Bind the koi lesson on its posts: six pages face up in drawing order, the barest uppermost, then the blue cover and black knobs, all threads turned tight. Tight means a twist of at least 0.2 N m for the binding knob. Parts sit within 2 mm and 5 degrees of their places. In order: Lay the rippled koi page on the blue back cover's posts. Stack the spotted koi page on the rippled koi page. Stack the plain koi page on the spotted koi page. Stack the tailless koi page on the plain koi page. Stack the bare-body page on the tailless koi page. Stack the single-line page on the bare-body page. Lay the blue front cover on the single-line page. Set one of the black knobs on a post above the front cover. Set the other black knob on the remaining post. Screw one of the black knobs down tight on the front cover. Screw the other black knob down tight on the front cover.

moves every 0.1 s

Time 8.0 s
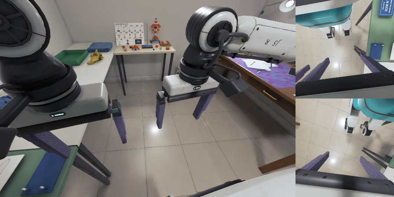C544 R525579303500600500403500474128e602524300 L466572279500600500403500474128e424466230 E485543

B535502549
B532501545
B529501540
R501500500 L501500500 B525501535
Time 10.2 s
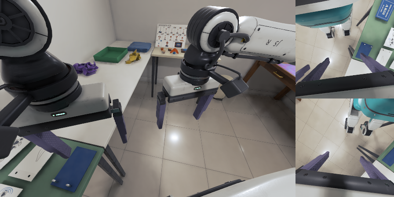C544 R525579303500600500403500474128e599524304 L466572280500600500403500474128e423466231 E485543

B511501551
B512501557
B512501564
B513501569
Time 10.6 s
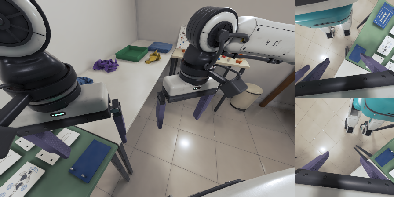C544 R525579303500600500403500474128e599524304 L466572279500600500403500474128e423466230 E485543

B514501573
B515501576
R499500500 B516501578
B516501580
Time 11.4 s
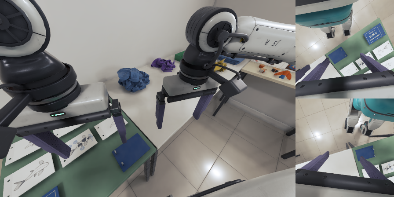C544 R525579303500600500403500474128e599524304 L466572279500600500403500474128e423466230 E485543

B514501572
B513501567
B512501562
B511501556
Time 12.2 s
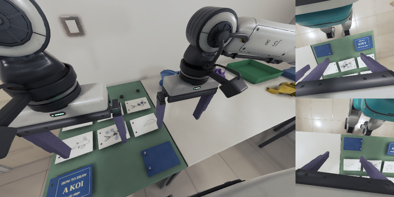C544 R525579303500600500403500474128e599524304 L466572279500600500403500474128e423466230 E485543

B503500517
L501500500 B501500508
R501500500
hold
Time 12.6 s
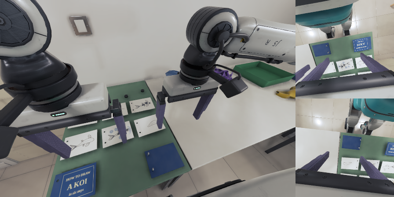C544 R526579303500600500403500474128e600524304 L466572280500600500403500474128e423466230 E485543

hold
hold
E504502
E521509
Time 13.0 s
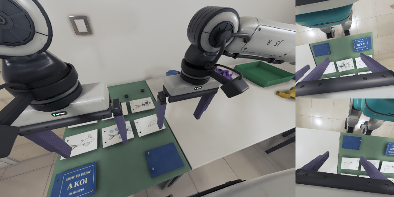C544 R526579303500600500403500475128e600524303 L467572280500600500403500475128e423466231 E485544

E545520
E560526
E555524
hold
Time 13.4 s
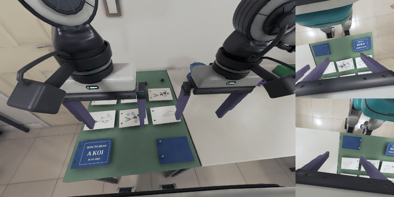C550 R542577296500600500400500497128e614522279 L479570287500600500400500498128e426464249 E498549

hold
hold
hold
hold
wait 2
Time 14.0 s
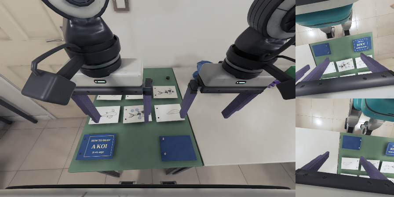C550 R544577294500600500400500501128e616521276 L480569288500600500400500501128e426464252 E500550

R494504503500504500500 L495504503500504500500e491505509
R486509506500509500500 L489510507500509500500e481511518
R479513511500513500500 L483515511500514500500e474517525
R475516513500516500500 L480518513500517500500e468523528
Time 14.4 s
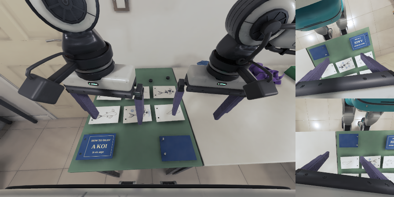C550 R537581298500600500401500516128e611522280 L475574291500600500401500517128e419469259 E500550

R472518513500518500500 L479519514500518500500e466527527
R471519513500518500500 L478520514500518500500e466530525
R471518514501518501500 L477520514500519500500e467533522
R472518514501518501500 L478519514501519500500e468535518
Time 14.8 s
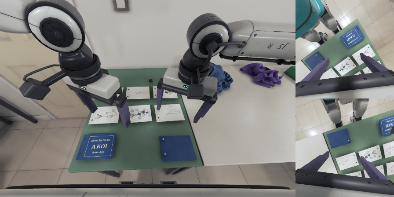C550 R525589304501600500410501543128e600523290 L465583297501600499411501545128e404482270 E500550

R472519513500518500500 L478519514501518500500e470537514
R472518513500518500500 L478520514500518501500e473536511
R472518514501518501500 L477520515500518501500e478530506
R472518514501518501500 L478519514501519500500e480527502
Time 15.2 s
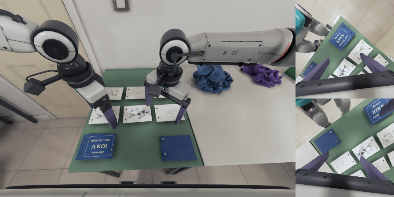C550 R512597310501600499425501566128e587525296 L455592304500600500427500568128e392497275 E500550

R472518513501518501500 L478519514501519500500e480528501
R471518513501518501500 L478520514500518500500
R471519514500518500500 L478520515500518500500
R472519514500518500500 L478519515501519500500e486524497
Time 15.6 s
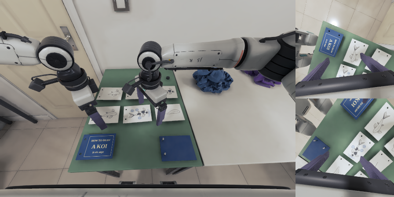C550 R499606316501600499447501585128e574530301 L446601310501600500449501586128e384508275 E500550

R472518514501518501500 L478519514501519500500e487524497
R472518513501518501500 L477519514501518501500
R472518513501518500500 L478519514501518501500
R473517513501517500500 L479519514500518500500
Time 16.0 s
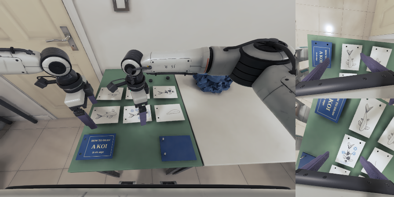C550 R487614322501600499473501596128e560535303 L436609317500600500476500597128e379517273 E500550

R476515512501515501500 L481517512500516500500e493517497
R480513510501512501500 L484514510501513500500e494516497
R486509507501509501500 L488510507501510500500e497508498
R491506504501506500500 L493506505500506500500e499504500
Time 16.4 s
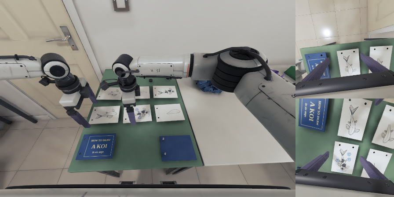C550 R479619326500600500490500599128e550539302 L429615321500600500494500600128e377522272 E500550

R496503503500503500500 L497503503500503500500
hold
hold
hold
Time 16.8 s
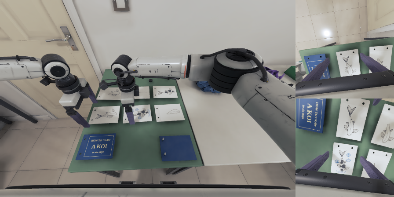C550 R479619326500600500491500600128e549539302 L429615321500600500496500600128e377523272 E500550

R499506499
R499511499
R500512498501500501500
R500509499
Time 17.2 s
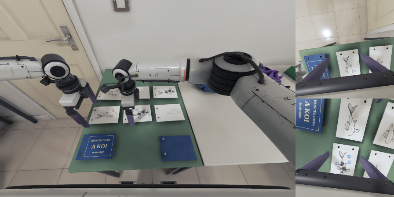C550 R479623326499600500491499600128e549541302 L429615321500600500496500600128e377523272 E500550

R500505499
hold
R500500500
R500500500500500500465
hold
R500500500
hold
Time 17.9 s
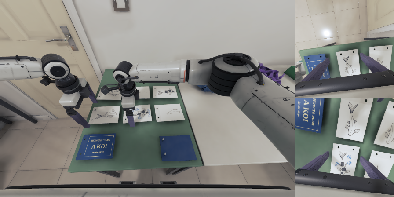C550 R478624326499600501491499600128e549542302 L429615321500600500496500600128e377523272 E500550

hold
hold
hold
hold
R500498500
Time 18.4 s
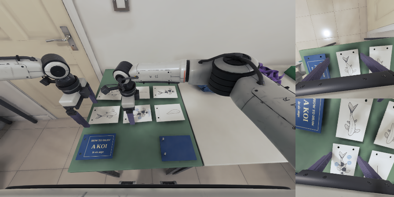C550 R478624326499600501491499600104e549542302 L429615321500600500496500600128e377523272 E500550

R501488500
R504478498 L501501501
R515477488 L508506504
R527482478499501500500 L515511508500499501500
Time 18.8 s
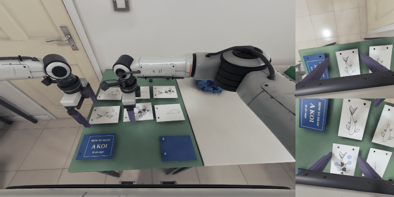C550 R482617323499600501491499600104e554537303 L431616322501600500496500600128e378524274 E500550

R536491472499502500500 L515511508
R540499469 L512509506
R541502467499501499500 L506505504
R542503467499501499500 L502502502501500500500
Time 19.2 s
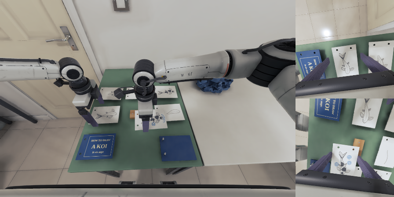C550 R498615310499600501493499600104e572534302 L435620324499600500495500600128e383525280 E500550

R542503467499502499500
R542503468
R541503468499501499500e536497486
R539503469499502499500e537497484
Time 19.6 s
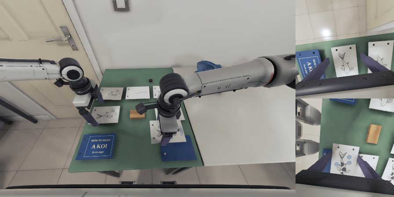C550 R516616296499600501495499600104e590533296 L436620325499600500495500600128e383525279 E500550

R535503473e531498484
R529503477
R521502483
R514501489499501499500
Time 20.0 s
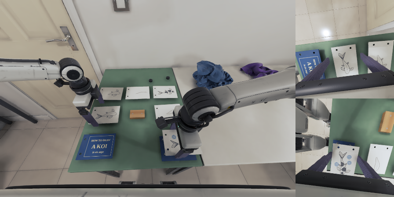C550 R528617286499600501497499600104e602533289 L436620325499600500495500600128e383525280 E500550

R507501495
R502500498
hold
R500500500
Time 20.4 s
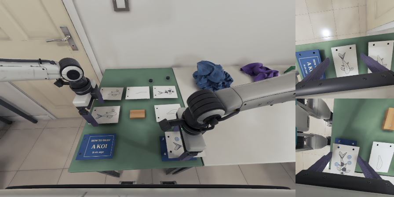C550 R530617284500600500498500600104e604533288 L436620325499600500495500600128e383525279 E500550

R499500500
R492500499501500501500
R485501498
R487503498
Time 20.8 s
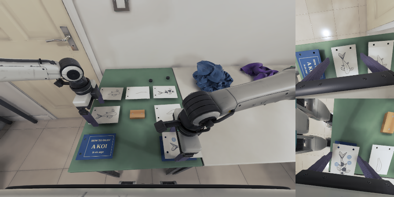C550 R526617284499600501497499600104e601534291 L436620325499600500495500600128e383525280 E500550

R493505499
R497507500
R499509500
R500513500
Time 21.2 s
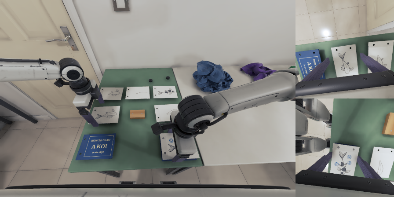C550 R525621284499600501497499600104e598536292 L436620325499600500495500600128e383525280 E500550

R500516500
R500515500
R500513500
R500507500
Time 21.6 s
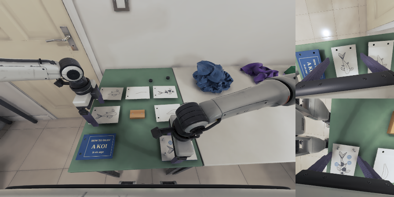C550 R525627284499600501497499600104e598540292 L436620325499600500495500600128e383525280 E500550

hold
hold
R500500500500500500524
hold
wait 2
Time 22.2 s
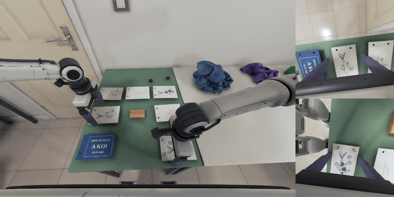C550 R525627284499600501497499600123e598540292 L436620325499600500495500600128e383525279 E500550

hold
hold
R500494500
R500483500
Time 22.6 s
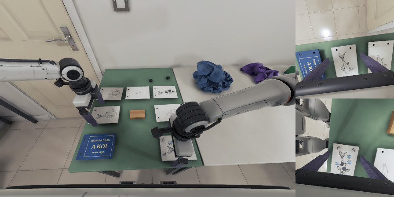C550 R525625284499600501498499600128e598540292 L436620325499600500495500600128e383525279 E500550

R500473506e502480499 Le500501500
R499467516
R498472529
R497486542
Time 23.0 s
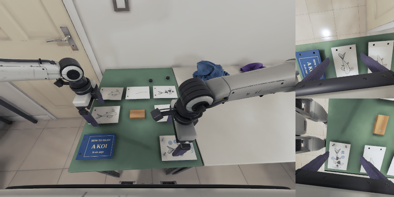C550 R525613293499600501497499600128e599531291 L436620325499600500495500600128e383525280 E500550

R497497550500501500500
R497501551 L500500500
R497501551
R496501552500500499500
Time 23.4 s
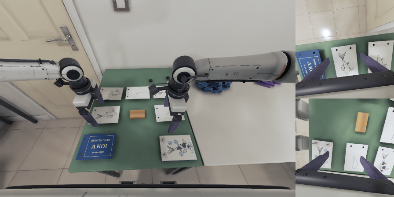C550 R523613316499600500498500600128e596532294 L436620325499600500495500600128e383525279 E500550

R496501552
R496501552501501500500e480501509
R497502551e478502509
R497502552e473505510
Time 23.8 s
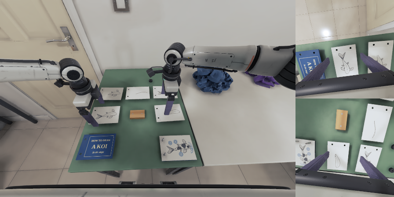C550 R522614339500600499499501600128e586534298 L436621325499600501495499600128e383525280 E500550

R497503551e468506511
R497505550
R497509545
R497513538502501499500
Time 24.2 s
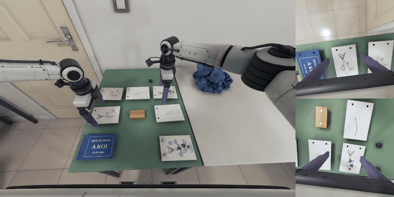C550 R521617359499600499499501600128e571538302 L436621325499600500495500600128e383525280 E500550

R498513529
R499510520
R499506512501500500500
R499503505
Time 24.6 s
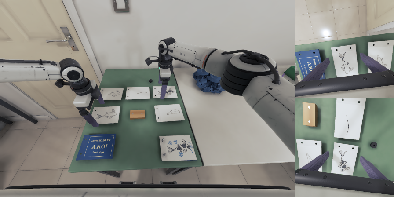C550 R520621366500600499500501600128e559542303 L436621325499600500495500600128e383525280 E500550

hold
hold
hold
R500505501
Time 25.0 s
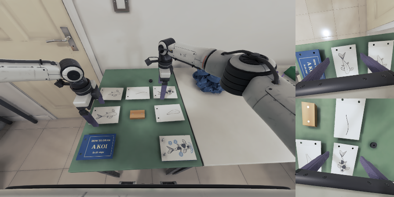C550 R520621367500600500500500600128e559542303 L436621325499600500495500600128e383525280 E500550

R501510500
R500511500
R500508501
R500504500
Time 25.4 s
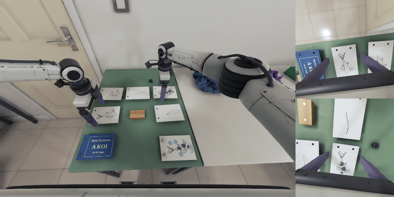C550 R520625367500600500500500600128e557544303 L436621325499600500495500600128e383525280 E500550

hold
hold
R500500500501500500465
hold
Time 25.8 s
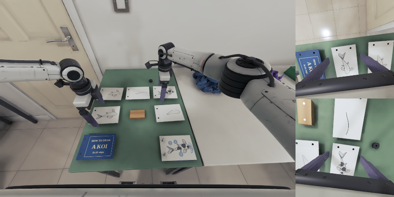C550 R520625367500600501500499600128e558544303 L436621325499600500495500600128e383525280 E500550

hold
hold
hold
hold
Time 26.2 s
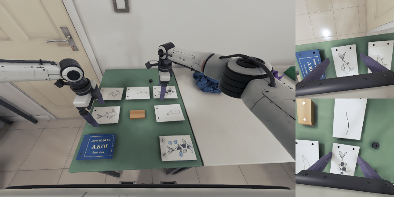C550 R520625367500600501500499600104e559544303 L436621325499600500495500600128e383525280 E500550

R500498500
R500488499
R500477496
R502477483
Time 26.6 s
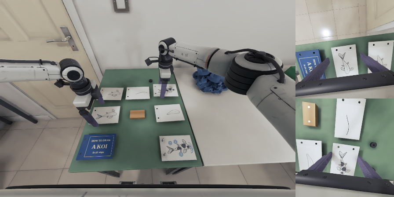C550 R520619365500600502500498600104e561541303 L436621325499600500495500600128e383525280 E500550

R504483468
R506490458499499500500
R507497450
R507502445
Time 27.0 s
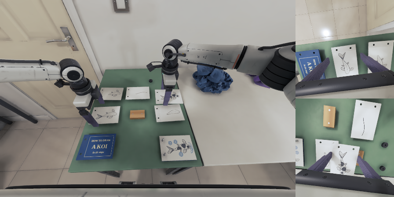C550 R523615345500600502499498600104e580536300 L436621325500600500495500600128e383525280 E500550

R507502444
R508502445
R508503445498499500500e524496489
R507503444e522496489
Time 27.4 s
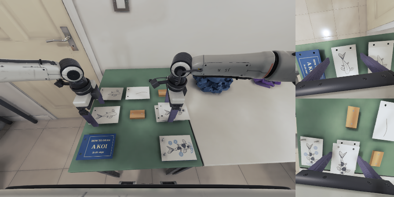C550 R526616321500600502498498600104e594533295 L436621325499600500495500600128e383525280 E500550

R507503444e520497489
R507503445
R507503446
R507502451499499499500
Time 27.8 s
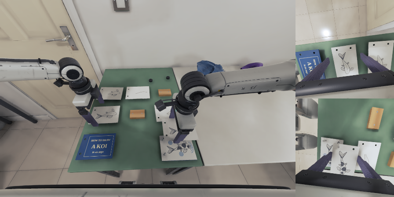C550 R529616297500600501498499600104e601532290 L436620325499600500495500600128e383525279 E500550

R506502457
R504502467
R502501477
R501501486
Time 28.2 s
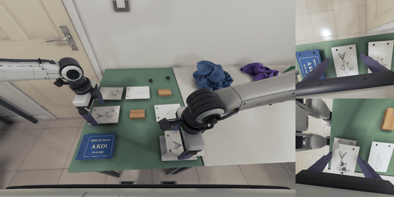C550 R530617284500600501497499600104e603533289 L436620325499600500495500600128e383525279 E500550

hold
hold
R499500500
R493500500
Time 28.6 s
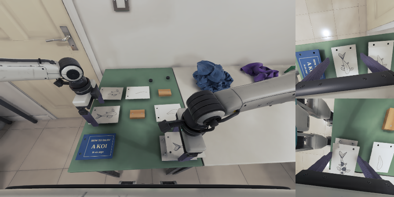C550 R530617284500600501497499600104e603534289 L436620325499600500495500600128e383525279 E500550

R487500500500500501500
R488503500 L500500500
R493505499e491499505
R497507500e494500503
